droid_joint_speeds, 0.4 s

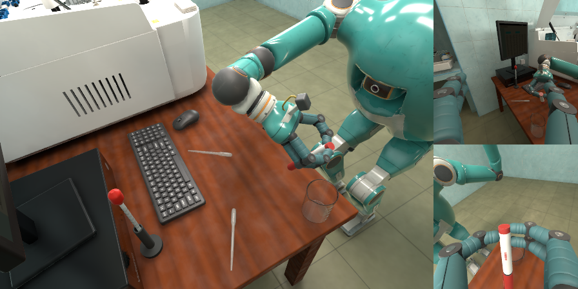R joints 114 23 -38 59 118 -93 33, 501 150 226, -55 67 -50, 81 58 -11, 11, tips 0 -16 128, 12 12 130, -12 13 130. L joints 34 67 73 138 -88 75 -80, 418 342 404, 91 -41 -7, -42 -89 -16, 126, tips 0 75 145, 12 -74 147, -12 -74 147. Torso joints 257. Camera 811 350 611, -25 -64 -73, -88 46 -10

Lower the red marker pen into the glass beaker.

[-0.22, -0.18, 0.13, 0.18, 0.04, 0.25, -0.24, 1.00, 0.000, 0.000, 0.000, 0.000, 0.000, 0.000, 0.000, 0.000, 0.000, 0.00, 0.00, 0.00, 0.00, 0.00, 0.00, 0.00, 0.00, 0.000, 0.000, 0.000, 0.000, 0.000, 0.000, 0.000, 0.000, 0.000, 0.000]
